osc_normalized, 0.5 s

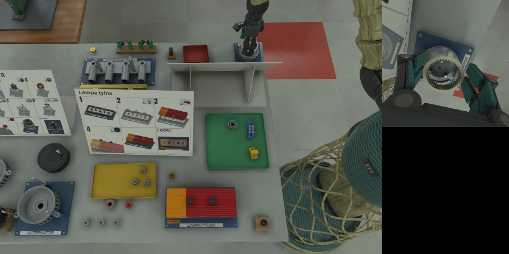R 269 -710 74, 1 0 -100, -30 -95 0, 77. Base. Camera 789 74 1146, -12 -39 -91, -95 31 0

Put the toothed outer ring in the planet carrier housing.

[0.012, 0.061, -0.058, 0.000, 0.000, 0.000, -0.27, 0.000, 0.000, 0.000]
